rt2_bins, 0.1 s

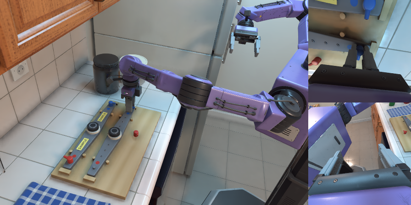R 307 -26 312, -40 80 -44, 90 44 -1, 94. L 620 340 52, 0 0 -100, 35 -94 0, 19. Camera 46 1003 742, 45 -66 -60, -79 -60 8

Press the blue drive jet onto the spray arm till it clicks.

0 128 128 128 128 128 128 0 128 128 128 128 128 128 251
